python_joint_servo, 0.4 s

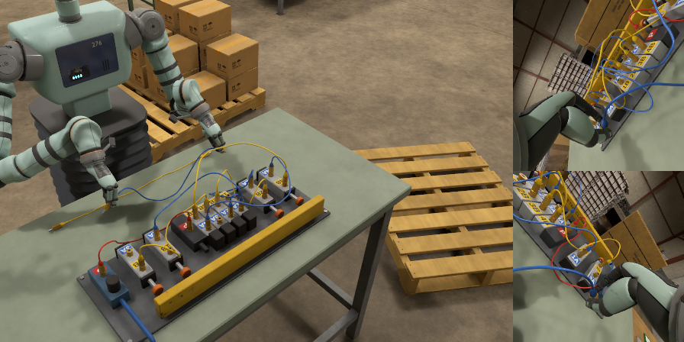R joints 32 35 -33 122 57 -124 90, 455 -177 131, 5 -14 -99, 100 -2 5, 2, tips 13 29 104, 14 51 105, 6 37 53. L joints 16 12 -14 125 29 -115 50, 452 205 130, 17 22 -96, -99 4 -16, 4, tips 14 -26 104, 14 -48 106, 6 -38 53. Torso joints 351. Base. Camera 1435 -538 1036, -57 53 -63, 67 75 2
right.servo_j([0.567, 0.612, -0.583, 2.121, 0.999, -2.161, 1.572])
right.gripper.move(0.002)
right.move_thumb(0.013, 0.029, 0.104)
right.move_index(0.014, 0.051, 0.105)
right.move_middle(0.006, 0.037, 0.053)
left.servo_j([0.280, 0.209, -0.248, 2.184, 0.503, -2.006, 0.877])
left.gripper.move(0.004)
left.move_thumb(0.014, -0.026, 0.104)
left.move_index(0.014, -0.048, 0.106)
left.move_middle(0.006, -0.038, 0.053)
torso.move(0.351)
base.move(0.000, 0.000, 0.000)

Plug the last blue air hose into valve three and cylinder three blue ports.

right.servo_j([0.594, 0.681, -0.329, 2.012, 1.164, -1.869, 1.448])
right.gripper.move(0.000)
right.move_thumb(0.015, 0.044, 0.098)
right.move_index(0.016, 0.036, 0.099)
right.move_middle(0.006, 0.038, 0.052)
left.servo_j([0.467, 0.220, -0.316, 2.074, 0.600, -1.814, 1.116])
left.gripper.move(0.000)
left.move_thumb(0.015, -0.043, 0.098)
left.move_index(0.016, -0.031, 0.098)
left.move_middle(0.006, -0.038, 0.052)
